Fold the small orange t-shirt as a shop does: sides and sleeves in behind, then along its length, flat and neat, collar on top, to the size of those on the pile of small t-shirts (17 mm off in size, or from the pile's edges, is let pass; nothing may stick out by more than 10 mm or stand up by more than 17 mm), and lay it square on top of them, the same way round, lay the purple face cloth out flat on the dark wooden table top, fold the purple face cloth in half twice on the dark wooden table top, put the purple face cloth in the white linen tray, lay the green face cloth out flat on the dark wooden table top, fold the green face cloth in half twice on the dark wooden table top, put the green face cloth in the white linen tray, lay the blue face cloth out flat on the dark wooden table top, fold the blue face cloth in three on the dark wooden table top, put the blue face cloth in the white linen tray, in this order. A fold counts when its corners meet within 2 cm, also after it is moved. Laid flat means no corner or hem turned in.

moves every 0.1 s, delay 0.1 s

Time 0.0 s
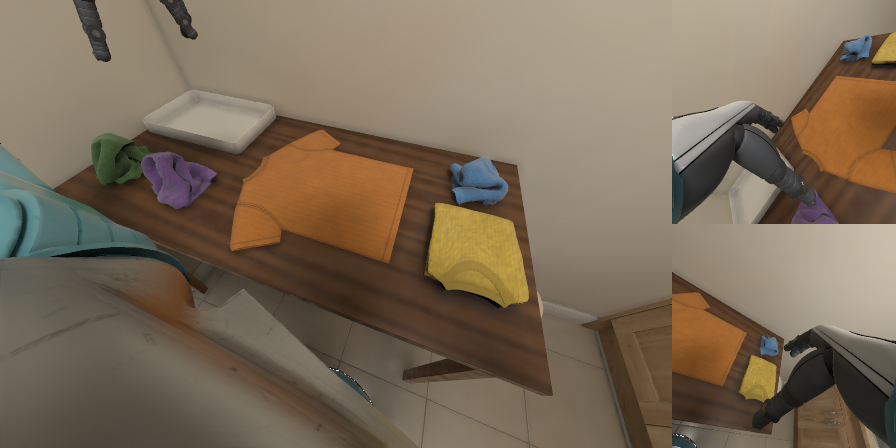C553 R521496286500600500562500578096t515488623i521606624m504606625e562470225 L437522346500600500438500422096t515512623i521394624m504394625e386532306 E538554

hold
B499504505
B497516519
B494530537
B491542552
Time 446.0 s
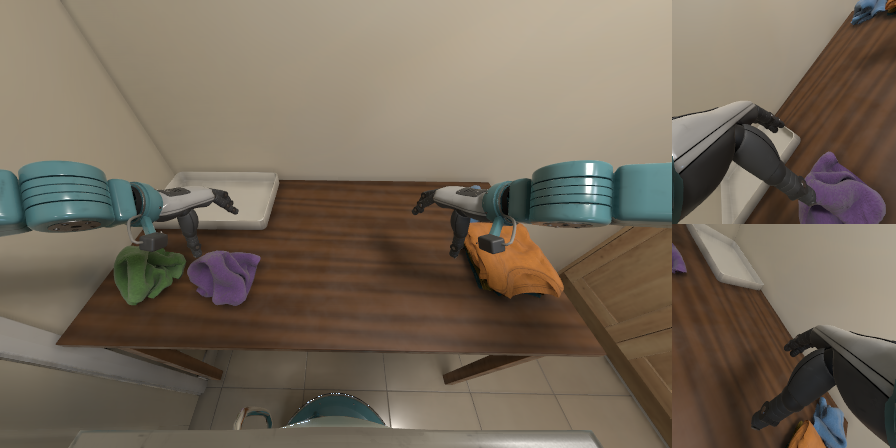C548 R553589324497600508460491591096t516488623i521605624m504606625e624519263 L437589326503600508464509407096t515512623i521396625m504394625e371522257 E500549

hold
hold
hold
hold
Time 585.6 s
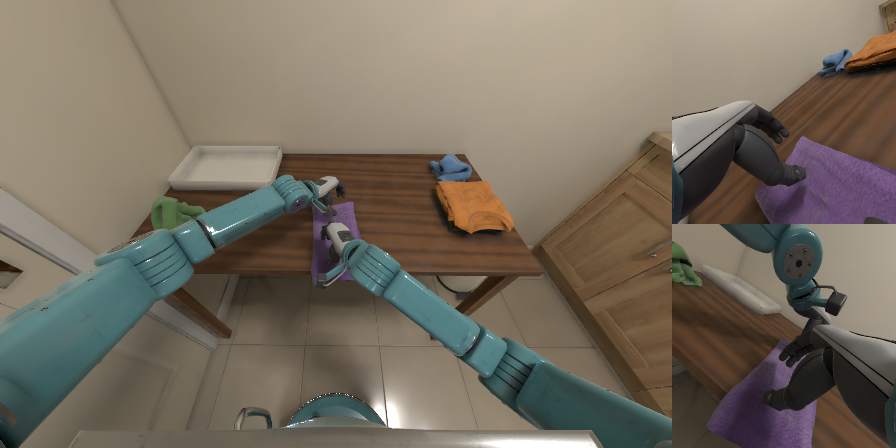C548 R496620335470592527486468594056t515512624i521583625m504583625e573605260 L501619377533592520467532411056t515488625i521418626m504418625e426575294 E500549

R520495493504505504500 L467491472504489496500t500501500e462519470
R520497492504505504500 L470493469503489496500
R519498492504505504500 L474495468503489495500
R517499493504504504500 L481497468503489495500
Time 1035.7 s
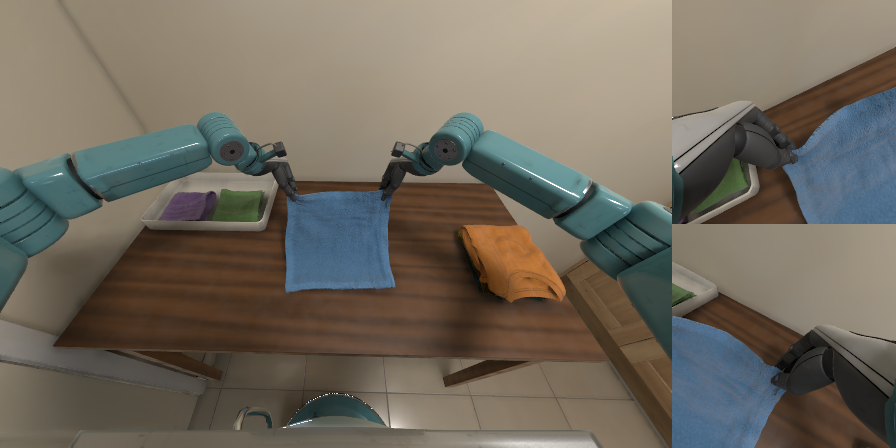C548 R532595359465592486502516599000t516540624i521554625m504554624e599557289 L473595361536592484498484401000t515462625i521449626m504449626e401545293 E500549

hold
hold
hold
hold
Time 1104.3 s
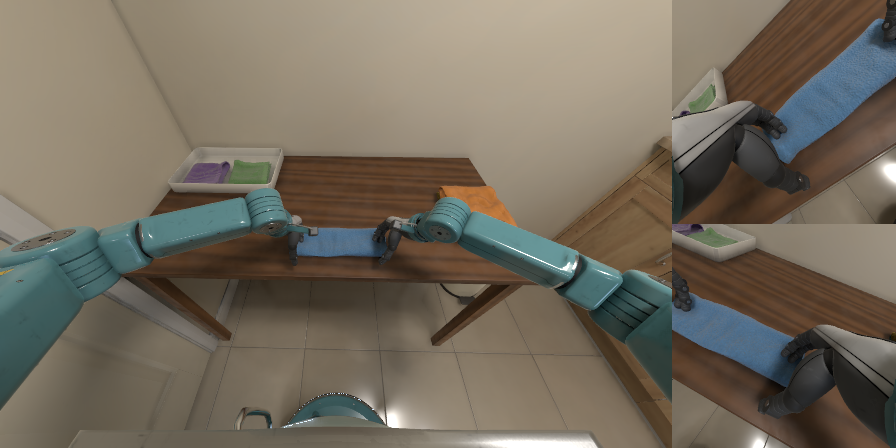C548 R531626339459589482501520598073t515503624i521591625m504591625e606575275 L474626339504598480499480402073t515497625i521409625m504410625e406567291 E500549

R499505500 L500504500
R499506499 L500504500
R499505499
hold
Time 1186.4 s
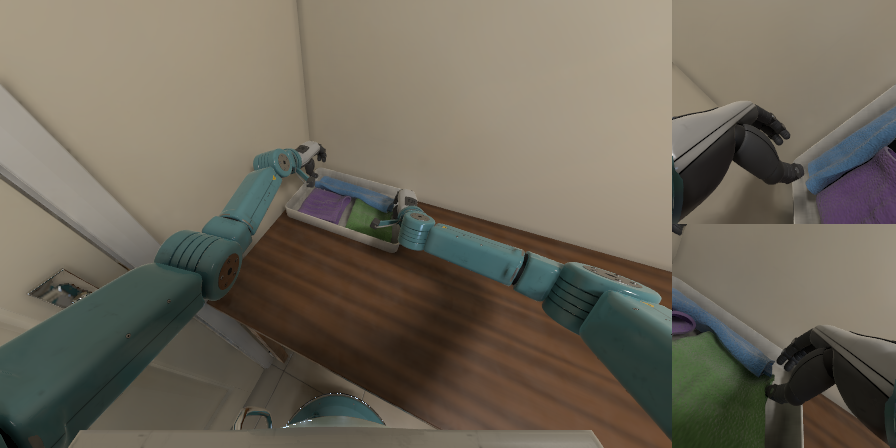C548 R549623375497587549533454583035t515522625i522572626m504572626e595578281 L487604404523587544466550420044t515482625i521424625m504424625e449573295 E500549

R499495500
hold
hold
hold
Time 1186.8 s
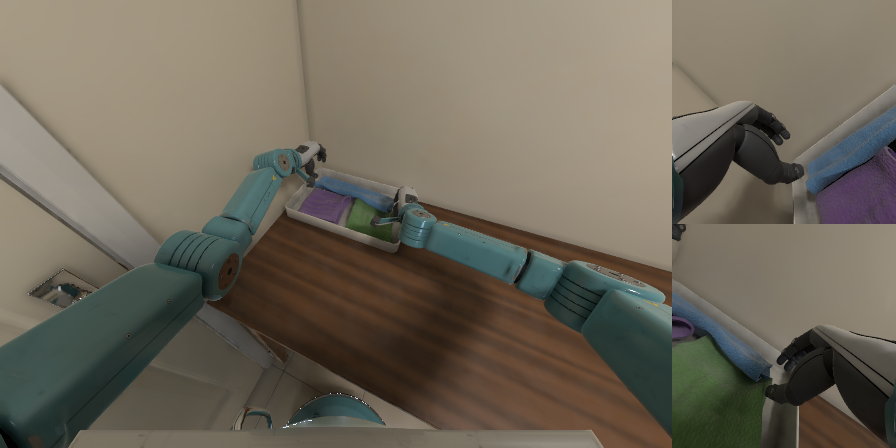C548 R548622375497587549533454583035t515522625i522572626m504572626e595578281 L487604404523587544466550420044t515482625i521424625m504424625e449573295 E500549

R502501500i500499500m500499500
R503503499
R505504498
R506504497
R507503496
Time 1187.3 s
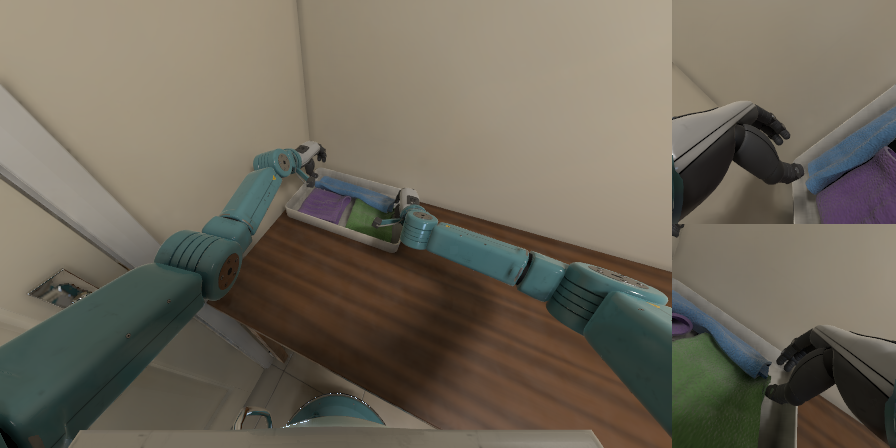C548 R550623374497587549533454583034t515522625i522571626m504571626e596578280 L487604404523587544466550420044t515482625i521424625m504424625e449573295 E500549

R507502497500499500500t500499500i500501500m500502500
R505499500499497499500t500498500i500502500
R503496503499494499500t500499500
R502494506499492498500t500496500i500504500m500504500
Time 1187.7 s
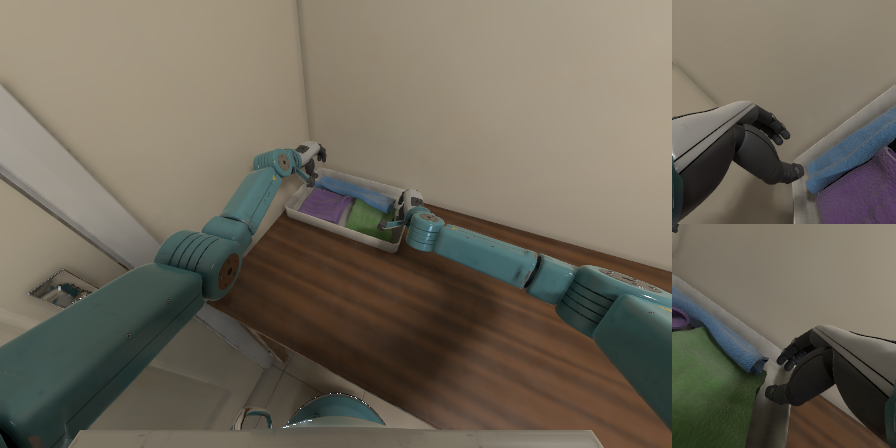C548 R552623374496588548529455584037t515521625i522573626m504573626e599577279 L487604404523587544466550420044t515482625i521424625m504424625e449573295 E500549

R501493506499490498500t500499500i500501500m500501500
R501493507499489498500t500495500i499505500m500505500
R501494507499488497500t501499500i499501500m500501500
R500496508498487497500t501494500i500506500m500506500
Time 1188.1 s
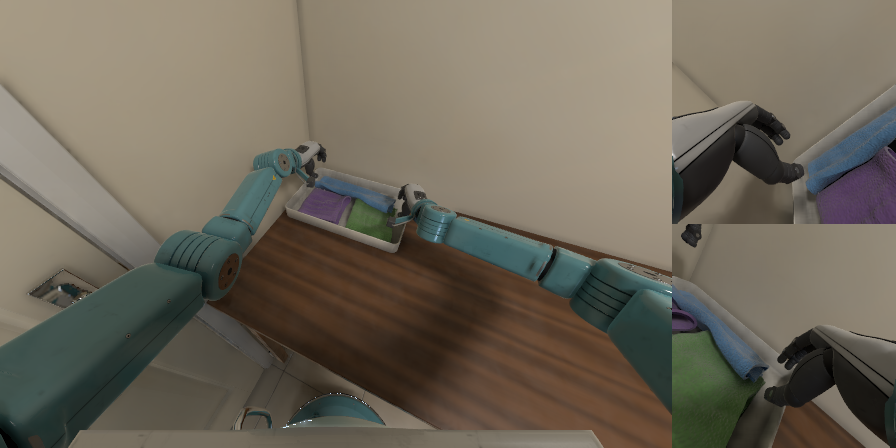C548 R552620376492588546514455588044t515517625i521577626m504577626e602573280 L487604404523587544466550420044t515482625i521424625m504424625e449573295 E500549

R500497509498486497500t500499500i500501500m500501500e505484506
R499498509498486497500t500494500i500506500m500505500e504483508
R499499510498485497500t500499500i500501500m500501500
R499499511498485497500t500493500i500506500m500506500
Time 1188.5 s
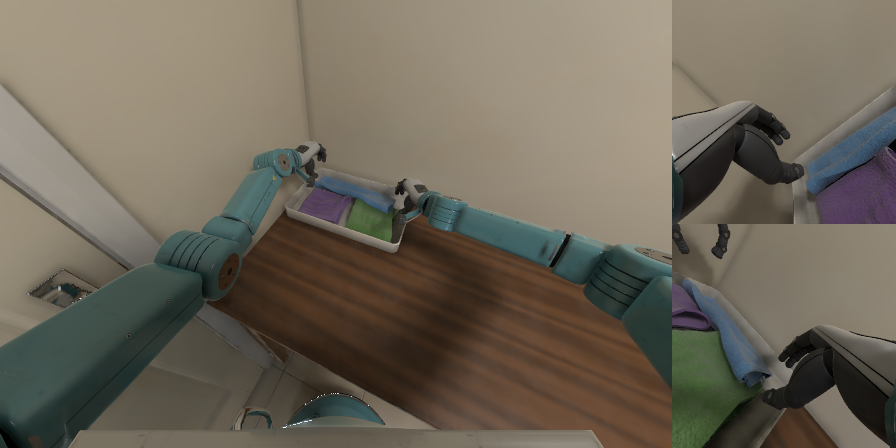C548 R552619379488590542496458590052t515514625i521581626m504581626e603568282 L488604404523587544466550420044t515482625i521424625m504424625e449573295 E500549

R499498511498485497500t500498500i500501500m500502500
R497499509498485496500t500493500i500506500m500507500
R496499508498485497500t500497499i500503499m500503499
R496500507498486497500t500492499i500508499m500507499
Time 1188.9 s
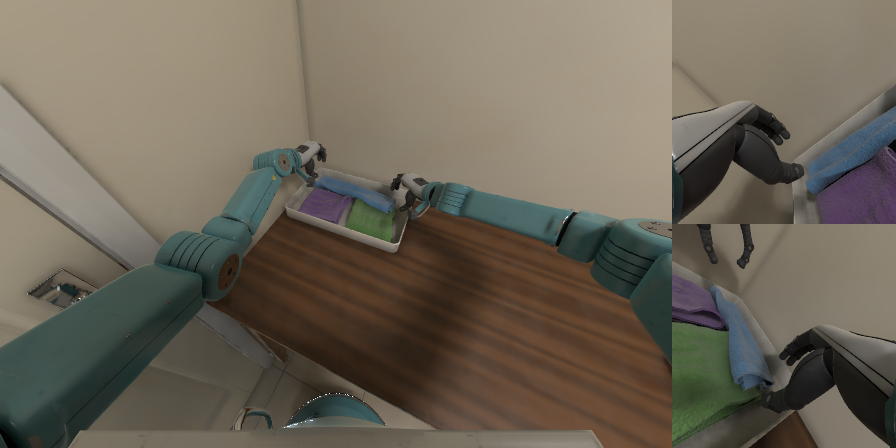C548 R551619384483592535472461588064t515508625i521586626m504587625e601557288 L487604404523587544466550420044t515482625i521424625m504424625e449574295 E500549

R496501507499487497500t500496500i500504500m500503500
R496502506499487497500t500493500i500507500m500507500
R496503505498488497500t500498500i500501500m500501500
R497503504498489497500t500494500i500505500m500506500
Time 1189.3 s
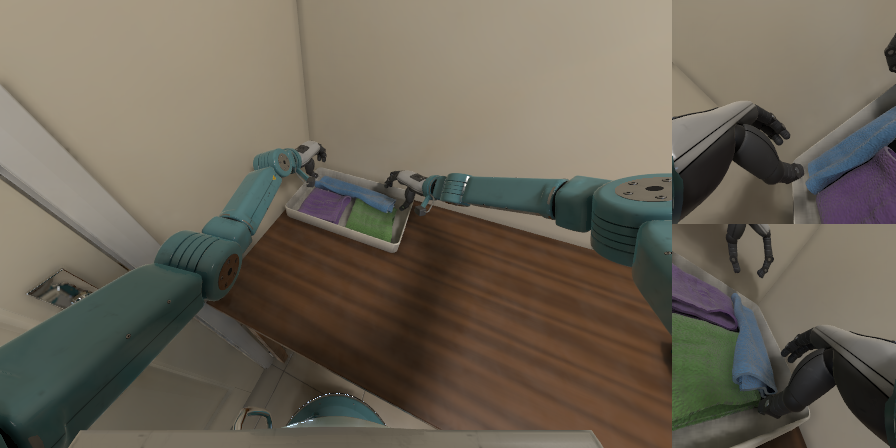C548 R549620386481593530454464581076t515501624i521593625m504592625e592546296 L487604404523587544466550420044t515482625i521424625m504424625e449574295 E500549

R496504503499489497500i500504500
R496505501499491498500
R497506500498493498500e488506503
R498504499499495499500e494505501
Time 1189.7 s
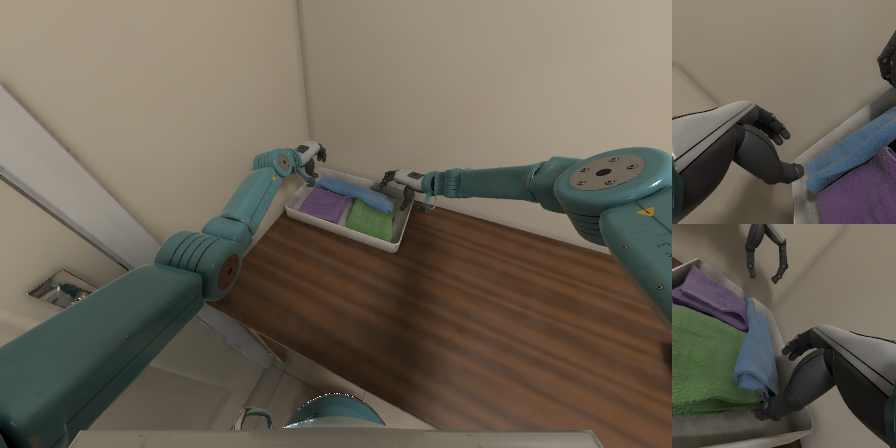C548 R547621387480594526443467575085t515497624i521596625m504597625e584545299 L487604404523587544466550420044t515482625i521424625m504424625e449574295 E500549

Re498502500
hold
hold
R500502500
R500504499
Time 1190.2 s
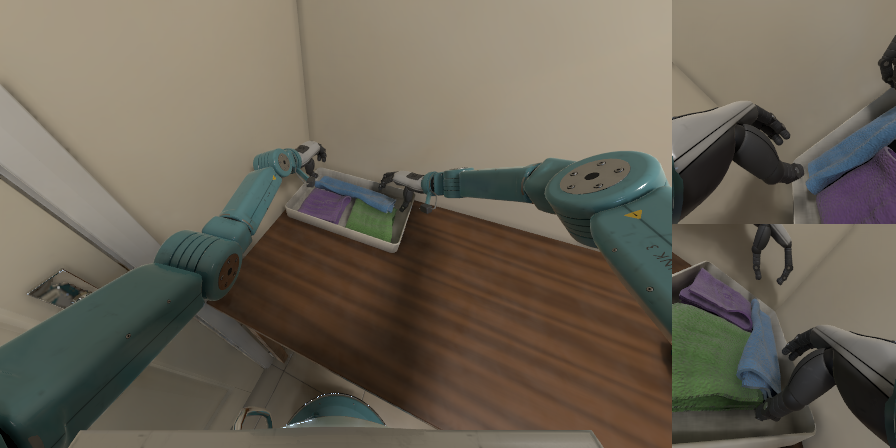C548 R547622387480595525441467574085t515496624i521596625m504597625e584546299 L487604404523587544466550420044t515482625i521424625m504424625e449573295 E500549

R499505498500501499500
R499505498
R499506498
R499506498e503508498
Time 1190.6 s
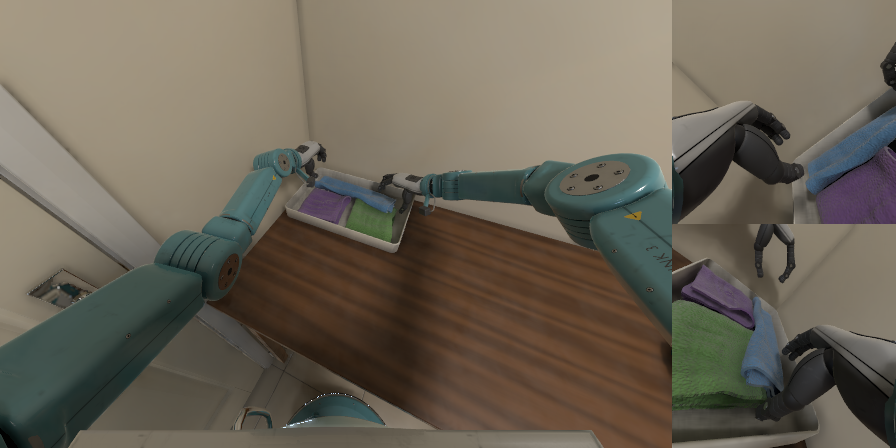C548 R547624386481595526442468574085t515496624i521596625m504597625e584547299 L487604404523587544466550420044t515482625i521424625m504424625e449573295 E500549

R498505499
R498503500
R496502501
R496501502
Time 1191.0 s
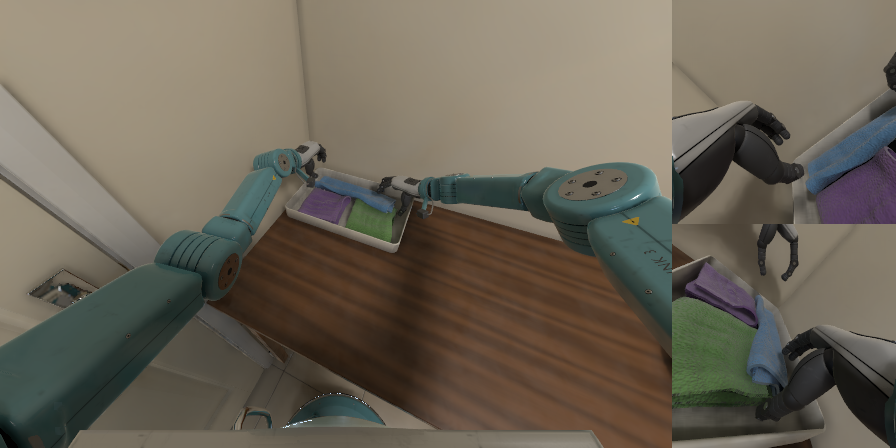C548 R546626386481595526442468575085t515496624i521596625m504597625e584550299 L487604404523587544466550420044t515482625i521424625m504424625e449573295 E500549

R496500502
R496500501m500499500
R498500500500500501500t500501500i500499500
R500499499501500501500t500506501i500496501m500498500
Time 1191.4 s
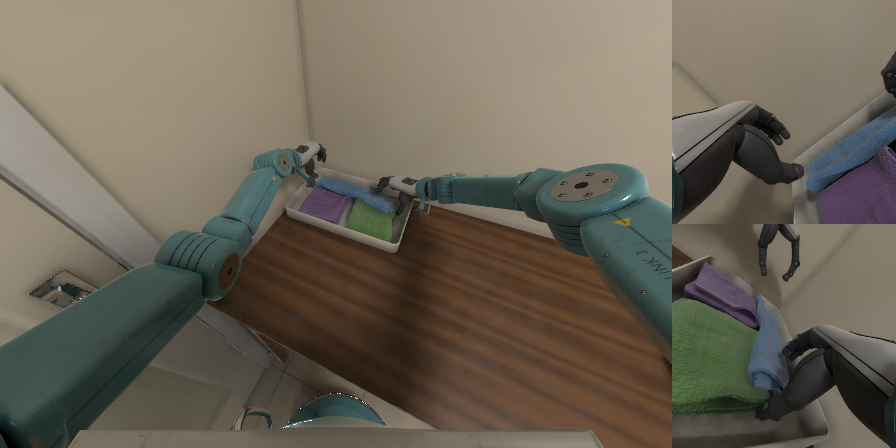C548 R544626386481595526442468575085t515496624i521596625m504596625e583550299 L487604404523587544466550420044t515482625i521424625m504424625e449573295 E500549

R502499498502500502500t500502500i500498500m500497500
R502500497502500502500t500504500i500496500m500495500
R502500497502500501500m500495500
R502499497502500501500t500503500i500497500m500495500
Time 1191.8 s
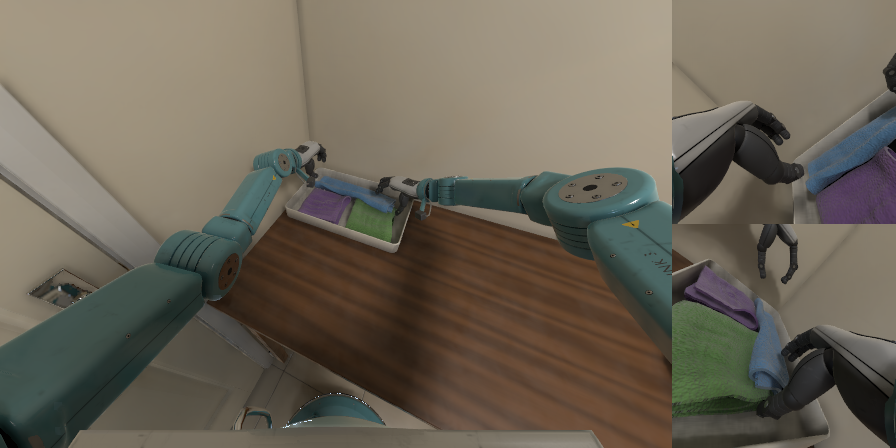C548 R545626386478594528442465574078t515500625i521593626m504593625e585551298 L487604404523587544466550420044t515482625i521424625m504424625e449573295 E500549

R502499497502500502500t500503500i500496500m500495500
R502500497502500502500t500503500m500496500
R502500497502500502500t500503500i500496500m500496500
R502499497502500502500t500504500i500496500m500496500
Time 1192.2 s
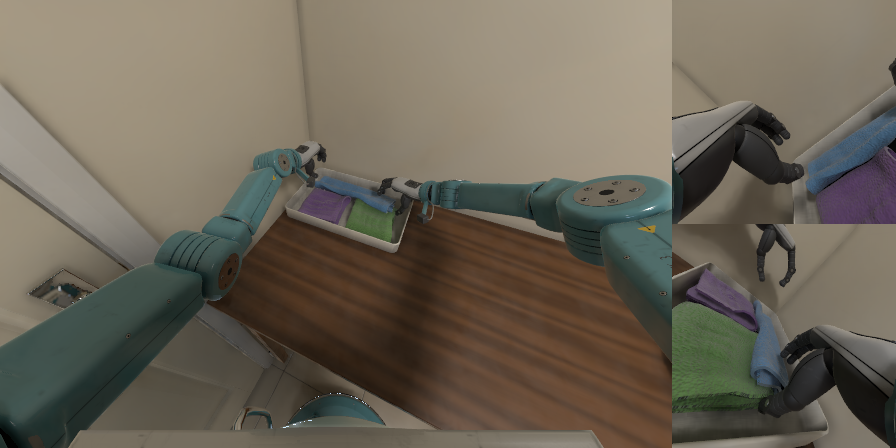C548 R546625385476592531443461573068t515504625i521588626m504587625e590553296 L487604404523587544466550420044t515482625i521424625m504424625e449573295 E500549

R502499497503500502500i500496500m500495500
R503499498503500502500t500504500i500496500
R503500497503500502500t500508500i500496500m500496500
R502499497503500502500t500504500i500496500m500496500
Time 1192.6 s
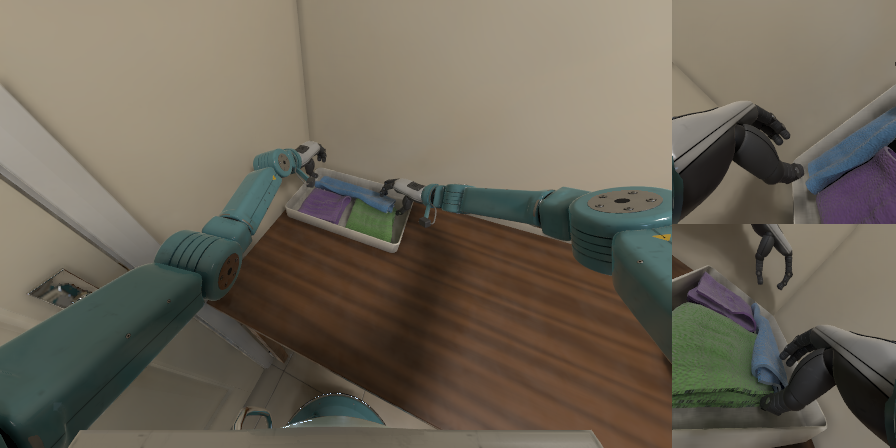C548 R547625384474590534444457571059t515508625i521583626m504582625e594555293 L487604404523587544466550420044t515482625i521424625m504424625e449573295 E500549

R502500497503500503500t500503500i500495500m500495500
R502499497503500503500t500503500i500495500
R502500498
Rt500504500
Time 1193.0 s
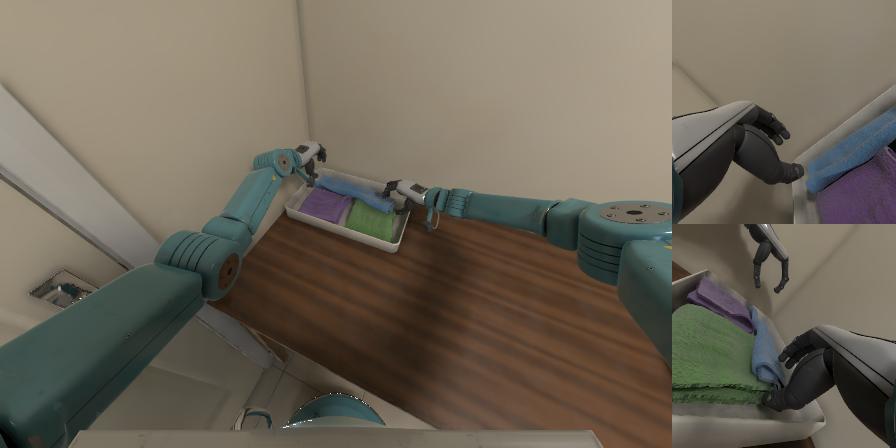C548 R547624382471588538446452569048t515514625i521577626m504576625e596558291 L487604404523587544466550420044t515482625i521424625m504424625e449573295 E500549

R500500500t500502500i500498500m500499500
Rt501506499i500495499m500497499
Rt500502500i500498500m500499500
Ri500502500m500501500
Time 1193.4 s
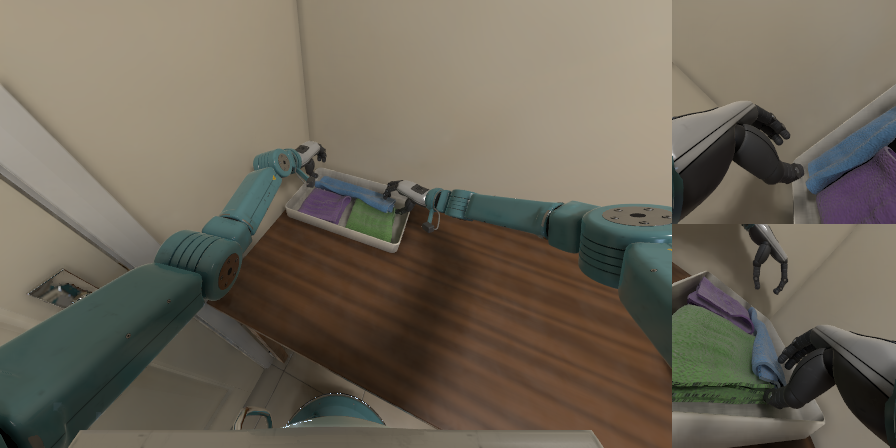C548 R547624382471588538446452569043t515517625i521575625m504575625e596558291 L487604404523587544466550420044t515482625i521424625m504424625e449573295 E500549

Ri500503500
R501500500
R502501499
R503501499
R503501499
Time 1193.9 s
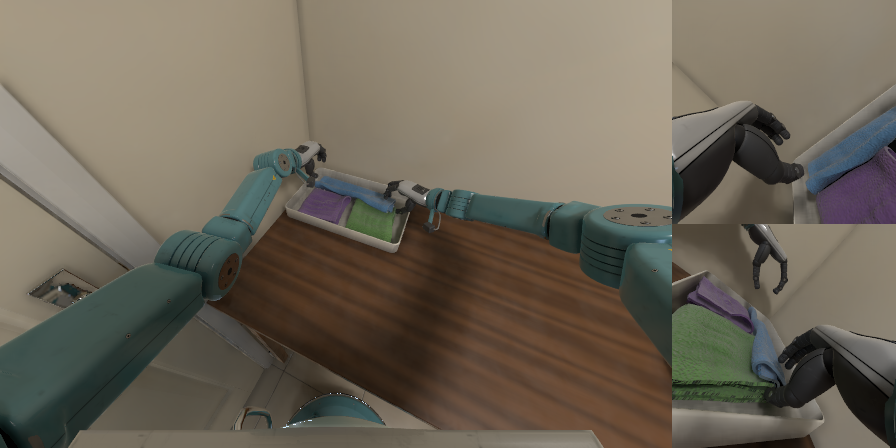C548 R548625382471588538446452569043t515518625i521576625m504576625e597558291 L487604404523587544466550420044t515482625i521424625m504424625e449573295 E500549

R504501500
R504499500
R503495500
R501491500
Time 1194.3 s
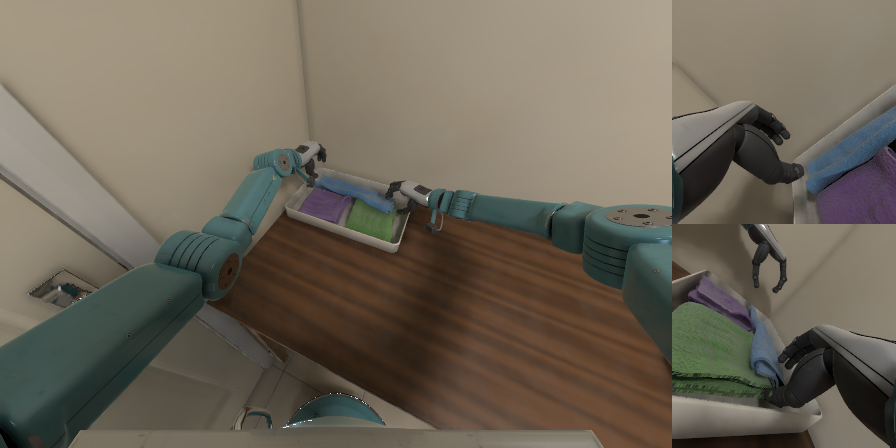C548 R550624382471588538446452569043t515518625i521576625m504576625e598557290 L487604404523587544466550420044t515482625i521424625m504424625e449573295 E500549

R501487499
R501482499497502499500
R501479498494504499500
R500479497492508498500
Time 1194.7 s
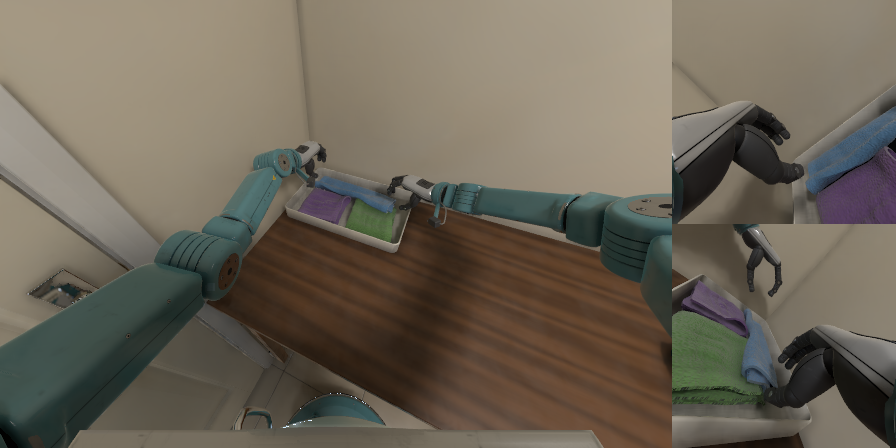C548 R550618382472589536447454571043t515518625i521576625m504576625e600553290 L487604404523587544466550420044t515482625i521424625m504424625e449573295 E500549

R500483496491510497500
R500488497492510497500
R500492498493508498500
R500497499496505499500
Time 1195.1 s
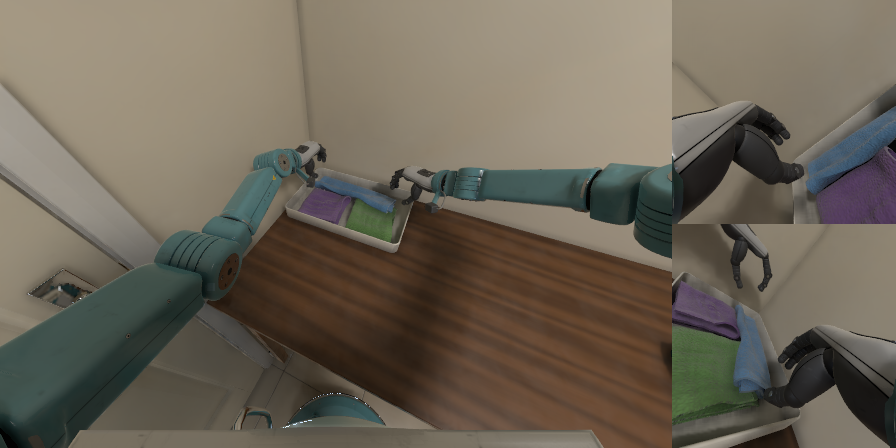C548 R550612380480594528457466583043t515518625i521576625m504576625e601540292 L487604404523587544466550420044t515482625i521424625m504424625e449573295 E500549

hold
hold
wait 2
Rt500496500i499505501m500495498
Rt500487501i498512502m500482487
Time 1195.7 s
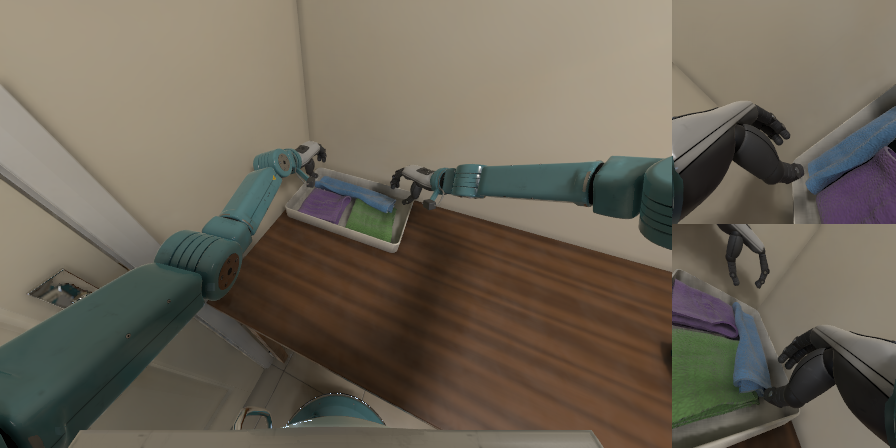C548 R550612380481594528458467585043t515518625i521576625m504576625e600539292 L487604404523587544466550420044t515482625i521424625m504424625e449573295 E500549

Rt500477500i496522500m501471469
Rt500476498i495521498m502476460
Rm502487469
Rt500491498i498508498m501496481
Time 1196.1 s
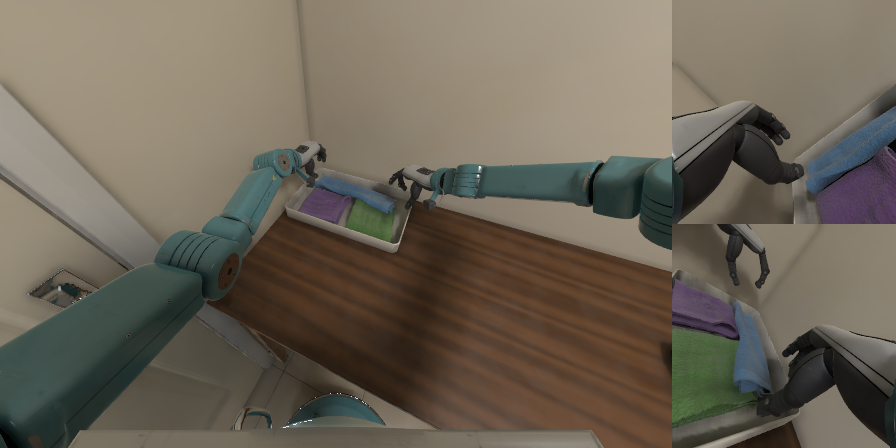C548 R550612380481594528458467585064t515494624i516600625m506545588e600539292 L487604404523587544466550420044t515482625i521424625m504424625e449573295 E500549

hold
Rm500500495
R500500500499500500500t500502501i500498501
R500499500499501500500
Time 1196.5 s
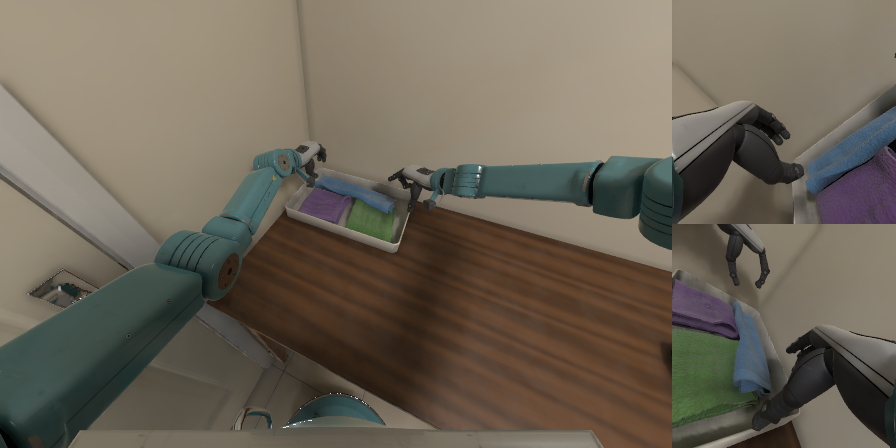C548 R550612380481594527458467585071t515488623i515604624m506543575e600539292 L487604404523587544466550420044t515482625i521424625m504424625e449573295 E500549

R500499500499502500500t500503501i500496501
R500500499498503500500t500504501
R499500499496504501500t500508502i500494502m500500499
R499500499495506501500t500504500i500497500m500500501
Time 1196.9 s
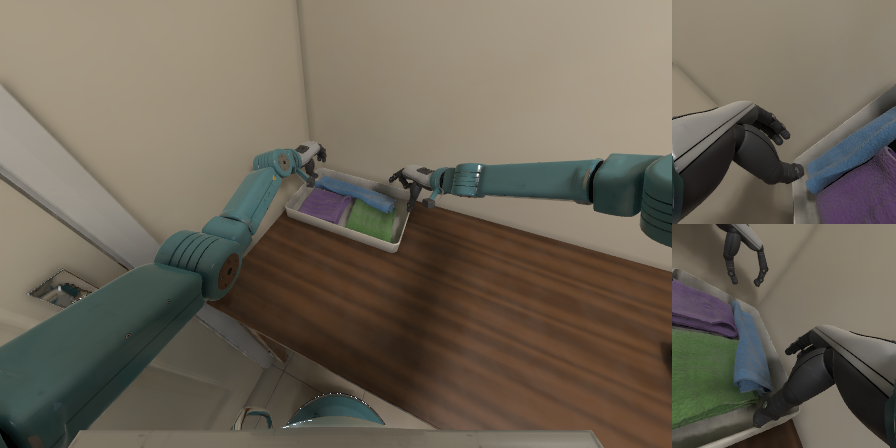C548 R550612380481595526461469587064t515492624i515600625m506544574e599537293 L487604404523587544466550420044t515482625i521424625m504424625e449573295 E500549

R499500500495508501500t500502501i500496501m499500500
R500500500494509502500t500505501i500493501m500500498e492489504
R499500499493509502500t500503499i500498499m501500500
R499500499492510501500t500501499m500500501
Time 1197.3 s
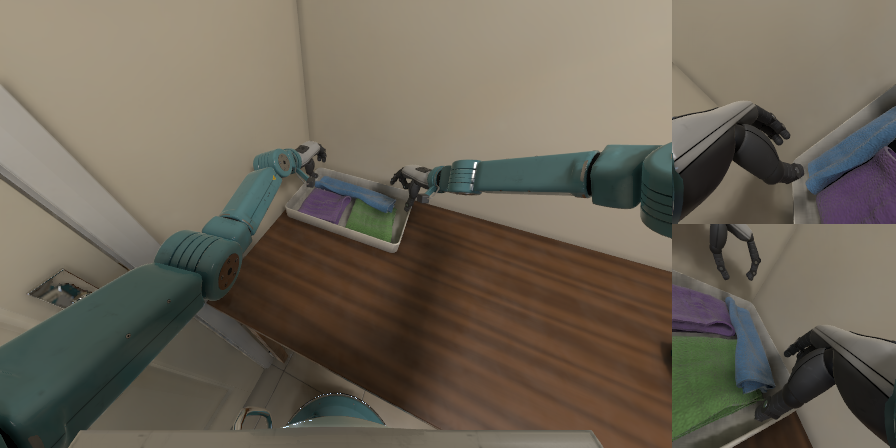C548 R550612379481596521470474592058t515497625i515595627m506544574e597535294 L487604404523587544466550420044t515482625i521424625m504424625e449573295 E500549

R499501499492511501500t500500499i500500499e491493504
R500501500492512502500t500503500i500496500
R500502499491512502500t500505500i500495500e493498503
R499501500491512502500i500495500e494501503
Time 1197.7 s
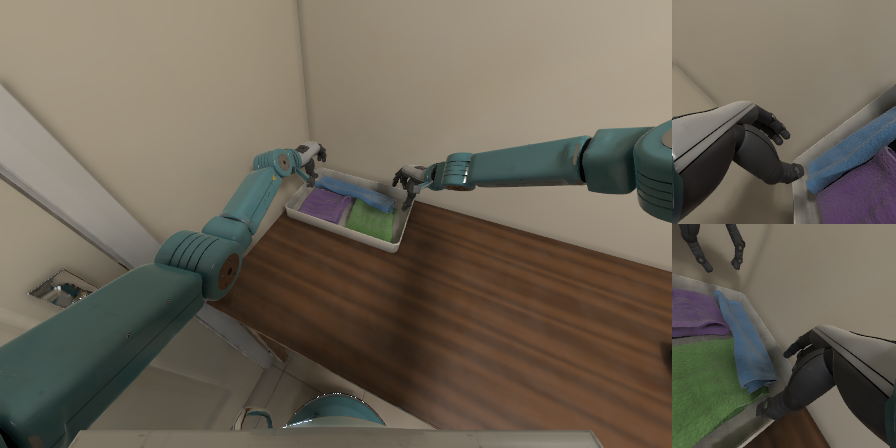C548 R550612379481598511488486598052t515500625i515591626m506544574e592530296 L487604404523587544466550420044t515482625i521424625m504424625e449573295 E500549

R499502500491512502500t500504500i500496500e496505502
R500503500491512502500t500504500i500495500e497509502
R500504500491512502500t500504500i500495500e497511502
R500505501491512502500t500504500i500495500e495512503
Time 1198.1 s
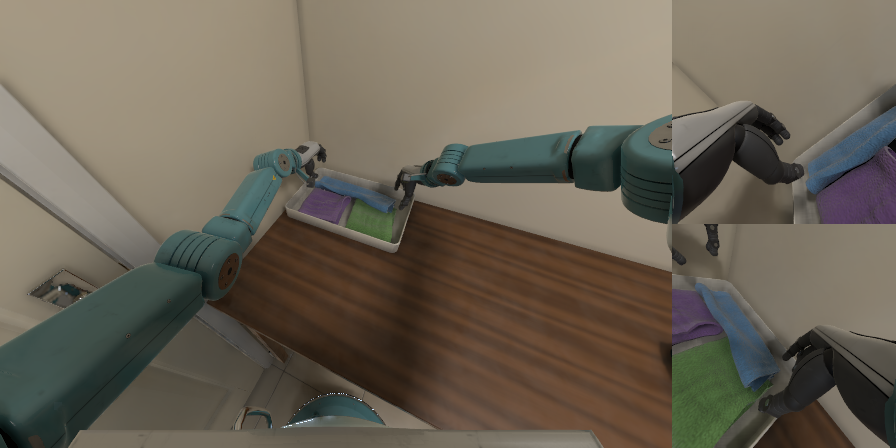C548 R550613378480598503504498600045t515505625i515586625m506544574e591532297 L487605404523587544466550420044t515482625i521424625m504424625e449573295 E500549

R500507501492512502500t500506500i500495500e494513503
R500509501493511501500t500504500i500496500e492511503
R500510500493510501500t500506500i500495500
R500510500494508501500t500503500i500496500
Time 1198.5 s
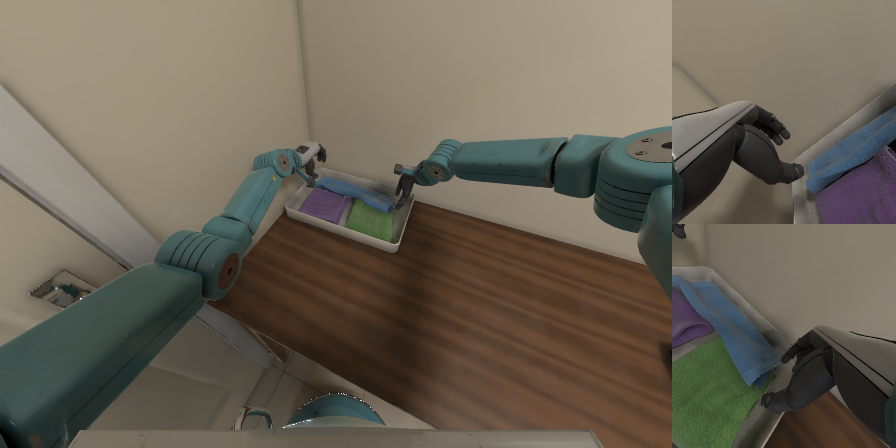C548 R549616378477597494522511597035t515511625i515579625m506544574e587538299 L487605404523587544466550420044t515482625i521424625m504424625e449573295 E500549

R500508501494507501500t500506500i500495500
R500507501495507501500t500504500i500496500
R500506501496506501500t500504500i500495500
R500505500t500504500
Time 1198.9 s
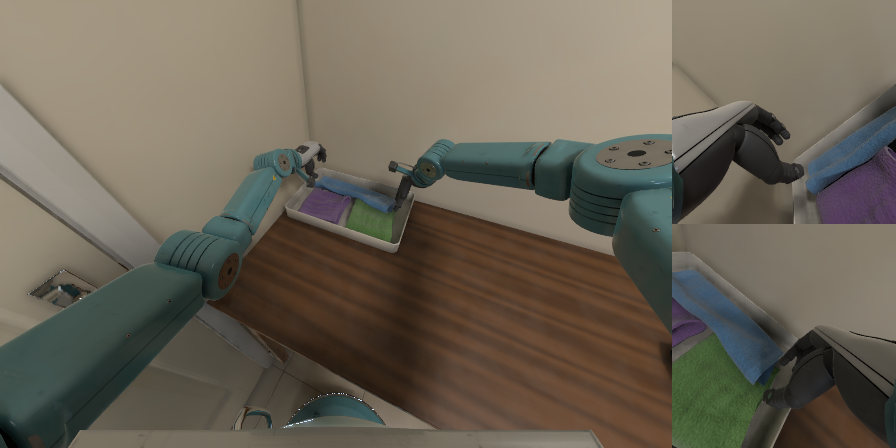C548 R549620378474596489532519593027t515517625i516574626m506544574e584541300 L487605404523587544466550420044t515482625i521424625m504424625e449573295 E500549

R500503500499502500500t500504500
Rt500501500
Rt500504499i500495499m500500499
Rt500503500i499500500m501500500
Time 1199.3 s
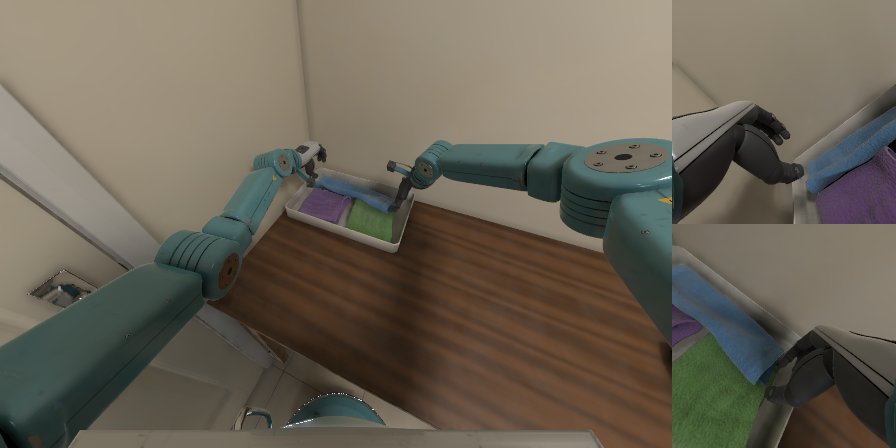C548 R549621378473596488534521591023t515520625i516571626m506544574e583542300 L487605404523587544466550420044t515482625i521424625m504424625e449573295 E500549

Rt500504499i500496499
Rt500501500i500502500
R501501500500499500500
R501504501499496501500m499500500
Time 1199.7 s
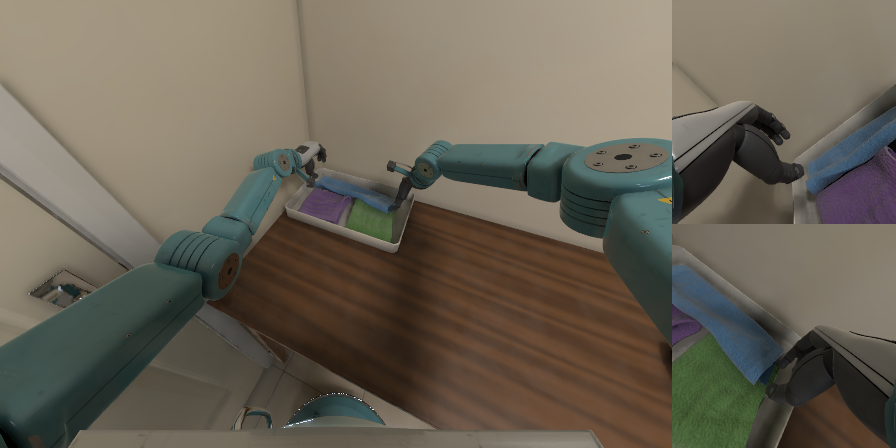C548 R549621378473596488534521592018t515523624i516570625m507543574e583542300 L487605404523587544466550420044t515482625i521424625m504424625e449573295 E500549

R502506501499495501500
R501506500499495500500
R501506500
R500506500
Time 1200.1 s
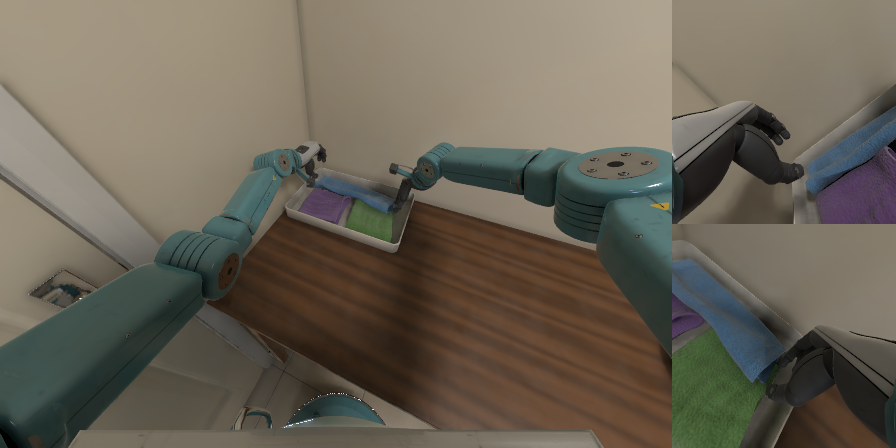C548 R550623378474595485528522593019t515523624i516571625m506543574e583544300 L487605404523587544466550420044t515482625i521424625m504424625e449573295 E500549

R500506500
R500506500
R500506500
R499506500
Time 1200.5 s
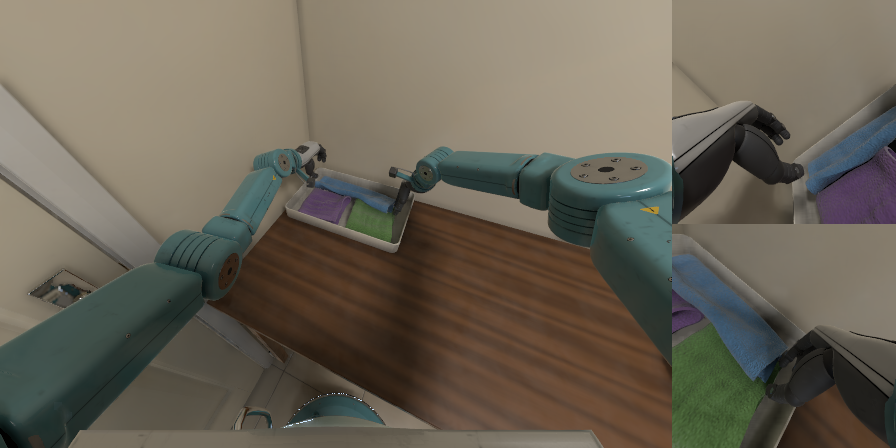C548 R550626378474595485528522593019t515523624i516571625m506543574e582546300 L487605404523587544466550420044t515482625i521424625m504424625e449573295 E500549

R499506500
R500505500
R500503500
R499502499
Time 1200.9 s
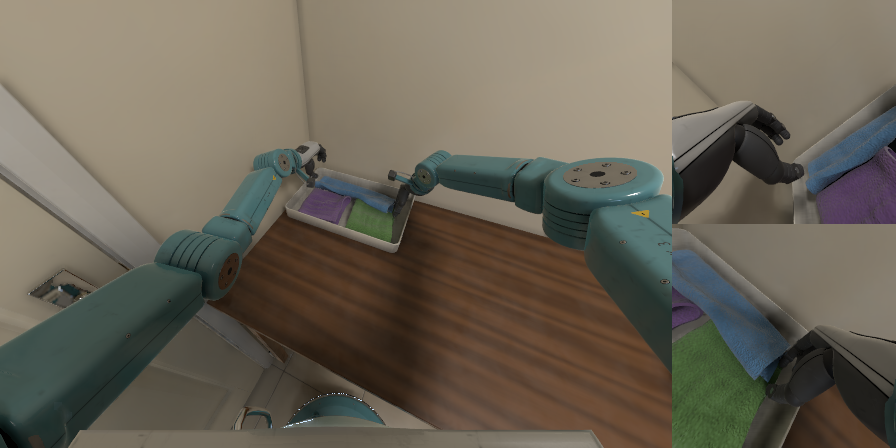C548 R550628378474595485528522593019t515523624i516571625m506543574e581548300 L487605404523587544466550420044t515482625i521424625m504424625e449573295 E500549

R499501498
R499499497
R499498497
R499498496
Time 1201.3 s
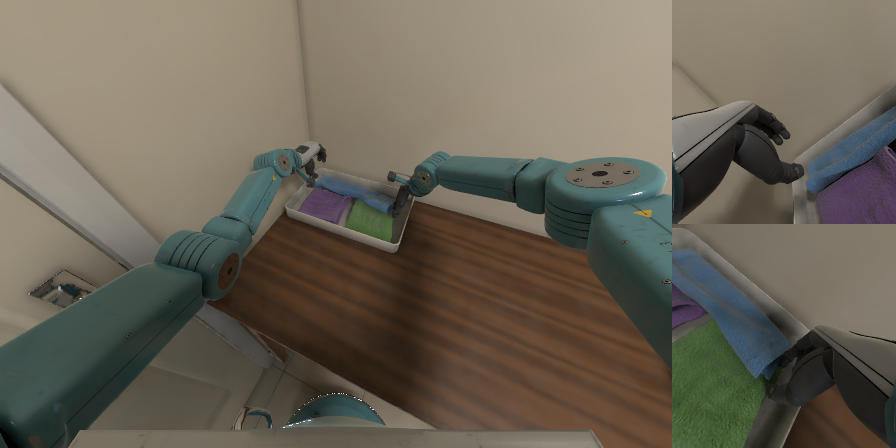C548 R549628377474595485528522593019t515523624i516571625m506543574e582547300 L487605404523587544466550420044t515482625i521424625m504424625e449573295 E500549

R499498496
R499497498
R499497499
hold
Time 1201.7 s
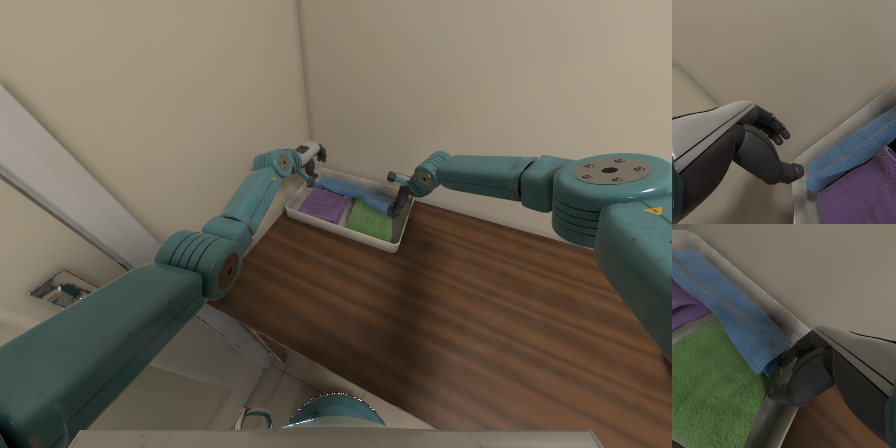C548 R549627376474595485528522593019t515523624i516571625m506543574e583546300 L487605404523587544466550420044t515482625i521424625m504424625e449573295 E500549

R500500499
hold
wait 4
R501500501t500502500i500498500
R501501502
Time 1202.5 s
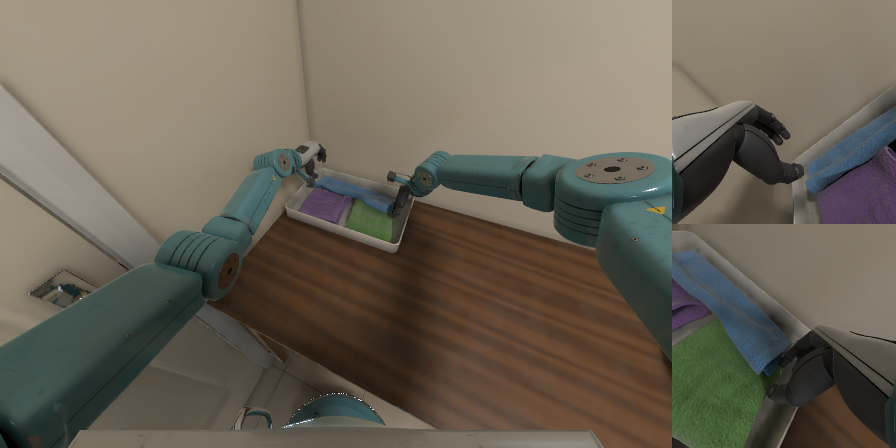C548 R549627376474595485528522593019t515523624i516571625m506543574e584546300 L487605404523587544466550420044t515482625i521424625m504424625e449573295 E500549

R501501502t500506499i500495499m500500498
R501501502t499504500i499497500m501500500
R501501502i499497500m500500501
R501501502t500502501i500498501
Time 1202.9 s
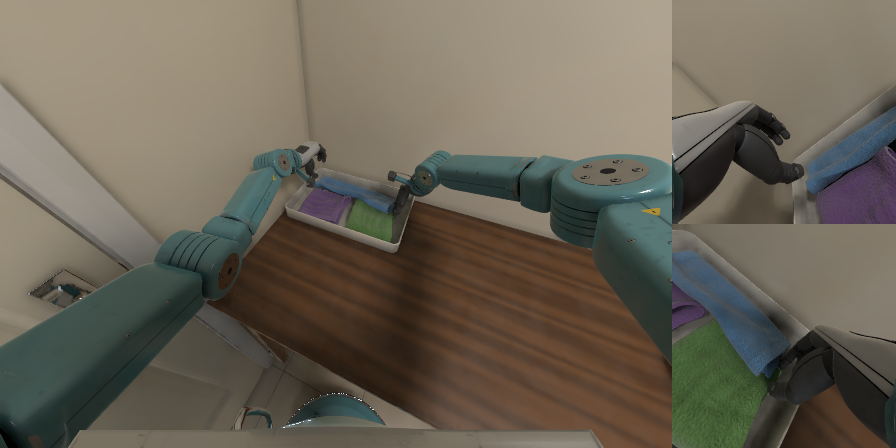C548 R550627377474595485528522593012t515528624i515567625m506543574e583547300 L487605404523587544466550420044t515482625i521424625m504424625e449573295 E500549

R501501502t500503500i500496500
R501501503t500504500i500495500
R501501503t500504500i500495500
R501501503t500504500i500495500
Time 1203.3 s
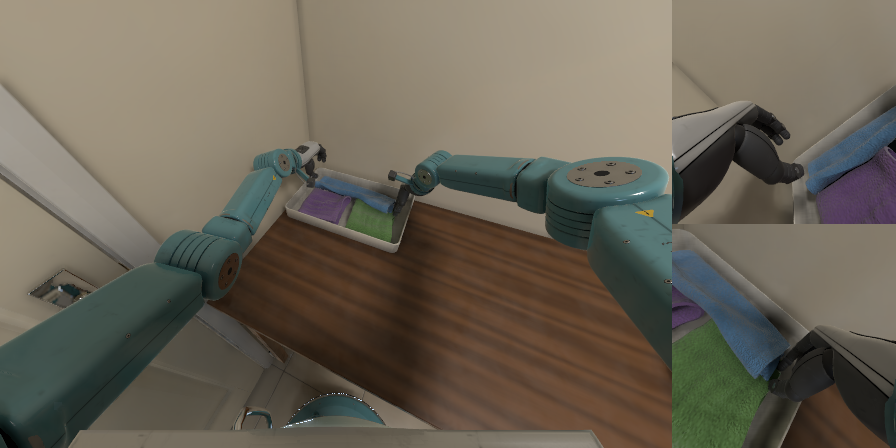C548 R550627378474595485528522593006t515532624i515563625m506543574e582548300 L487605404523587544466550420044t515482625i521424625m504424625e449573295 E500549

Rt500504500i500495500
Rt500502499i500497499
Rt500506498i501494498m500500498
Rt501509497i502490497m500500497
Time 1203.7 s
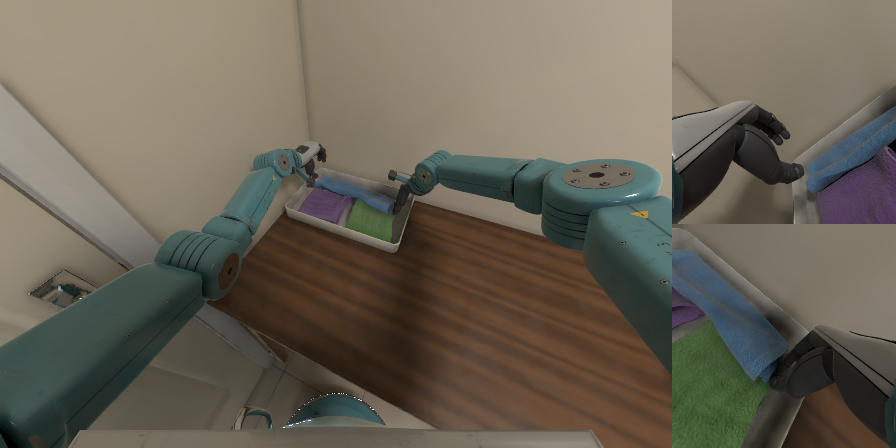C548 R550628378474595485528522593000t515536623i516557625m506543574e581548300 L487605404523587544466550420044t515482625i521424625m504424625e449573295 E500549

Rt501509498m500500497
Rm500500497
Rm500500497
Ri501493498m500500497
